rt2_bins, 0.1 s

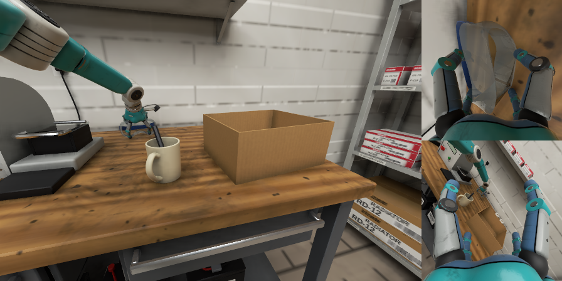R 322 -85 355, 24 97 -7, 97 -24 6, 126, tips 0 -73 123, 72 0 123, 0 72 123, -72 0 123. L 599 701 40, 37 48 -79, 32 -87 -38, 98, tips 0 55 123, 52 0 123, 0 -57 123, -57 0 123. Camera 156 48 227, 81 49 -33, 52 -86 0

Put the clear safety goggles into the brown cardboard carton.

0 128 128 128 128 128 128 0 128 128 128 128 128 128 128 128 128 128 128 128 128 128 128 128 128 128 58 128 131 128 128 128 128 128 128 128 128 128 128
